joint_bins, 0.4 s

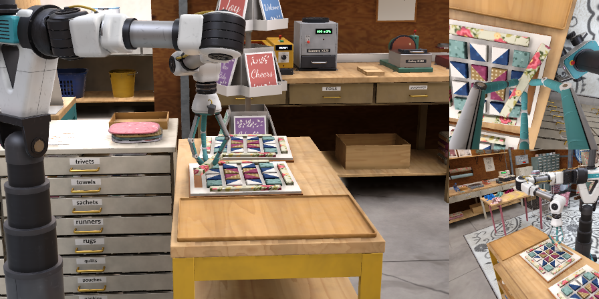R joints 100 73 -119 135 77 -74 -48, 411 -310 73, 0 0 -100, -36 93 0, 27, tips 0 -21 200, 16 10 199, -17 10 198. Torso joints 396. Base. Camera -1029 -1544 605, 75 61 -25, 63 -78 -1

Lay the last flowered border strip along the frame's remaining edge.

123 112 126 130 122 133 94 18 128 128 128 128 128 128 128 128 128 128 128 128 128
